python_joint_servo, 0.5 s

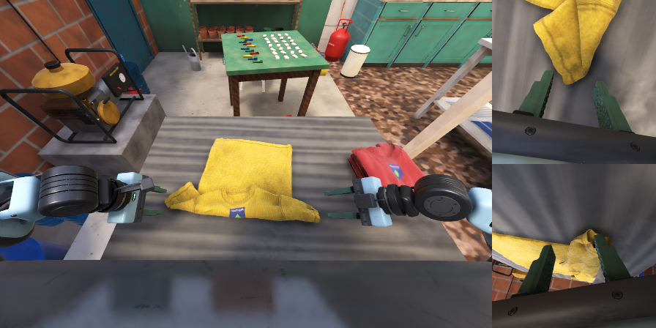R joints 95 84 -93 132 89 -35 121, 378 -248 51, 24 60 -77, -95 -3 -32, 50. L joints 102 76 -95 140 60 -60 -21, 385 251 54, 30 -25 -92, -95 -1 -31, 50. Torso joints 390. Base. Head 0 54. Camera 194 0 503, 59 0 -81, 0 -100 0
right.servo_j([1.654, 1.468, -1.628, 2.304, 1.550, -0.611, 2.117])
right.gripper.move(0.050)
left.servo_j([1.785, 1.319, -1.658, 2.441, 1.049, -1.040, -0.373])
left.gripper.move(0.050)
torso.move(0.390)
base.move(0.000, 0.000, 0.000)
head.move(0.001, 0.944)

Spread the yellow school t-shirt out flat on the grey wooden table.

right.servo_j([1.916, 1.424, -1.576, 2.346, 1.632, -0.989, 2.351])
left.servo_j([1.940, 1.308, -1.526, 2.391, 1.444, -1.226, -0.488])
head.move(0.001, 0.941)
